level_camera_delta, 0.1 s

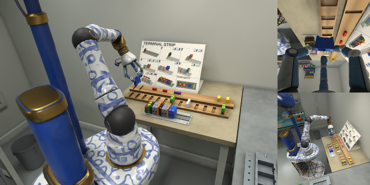R -50 514 1038, 41 89 -20, 79 -23 57, 42, tips 0 -34 147, 27 22 146, -16 9 142. Base. Camera 675, -5 51 86, 100 9 0

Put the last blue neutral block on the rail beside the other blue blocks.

R540500462499500500485t500513496i490482495m500500500
